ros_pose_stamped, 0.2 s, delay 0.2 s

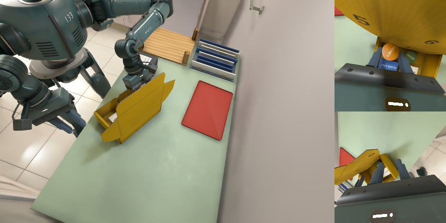R 487 -168 1060, 37 18 -91, -38 -86 -33, 36. L 511 111 975, 48 3 -87, 6 -100 -1, 45. Base. Camera 804 -179 1554, -28 44 -85, 72 68 12
right_pose: {position: {x: 0.4874, y: -0.1680, z: 1.0598}, orientation: {x: -0.951, y: 0.224, z: -0.165, w: 0.135}}
right_gripper: {position: 0.0364}
left_pose: {position: {x: 0.5108, y: 0.1108, z: 0.9751}, orientation: {x: -0.968, y: -0.027, z: -0.250, w: 0.010}}
left_gripper: {position: 0.0447}
base: {forward: 0.0000, left: 0.0000, turn_left: 0.000}

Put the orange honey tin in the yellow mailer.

right_pose: {position: {x: 0.4873, y: -0.1675, z: 1.0597}, orientation: {x: -0.951, y: 0.224, z: -0.165, w: 0.136}}
left_pose: {position: {x: 0.5200, y: 0.0796, z: 0.8919}, orientation: {x: -0.967, y: -0.026, z: -0.252, w: 0.007}}
left_gripper: {position: 0.0432}
base: {forward: -0.0001, left: 0.0000, turn_left: 0.000}
